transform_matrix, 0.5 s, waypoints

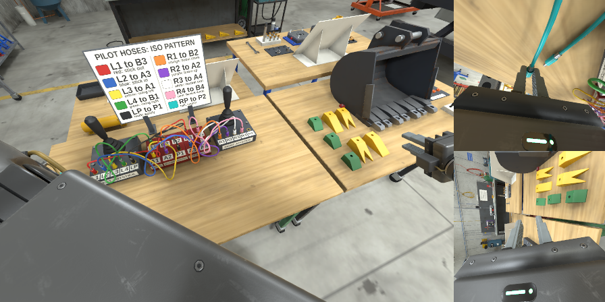R 634 -303 305, 83 35 -44, -20 -56 -81, 27. L 109 568 48, 1 -57 -82, 100 2 0, 13. Base. Head 25 53. Camera 117 30 695, 54 26 -80, 42 -91 0
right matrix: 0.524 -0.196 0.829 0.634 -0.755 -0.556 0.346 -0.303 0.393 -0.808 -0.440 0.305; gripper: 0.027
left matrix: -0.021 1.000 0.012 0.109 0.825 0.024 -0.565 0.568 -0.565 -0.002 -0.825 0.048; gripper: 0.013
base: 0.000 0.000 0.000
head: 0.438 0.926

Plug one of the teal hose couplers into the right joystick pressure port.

right matrix: 0.525 -0.196 0.828 0.635 -0.755 -0.557 0.346 -0.302 0.393 -0.807 -0.440 0.306
left matrix: -0.387 0.872 0.299 0.185 0.723 0.489 -0.489 0.399 -0.573 0.027 -0.819 0.053; gripper: 0.000
head: 0.437 0.926
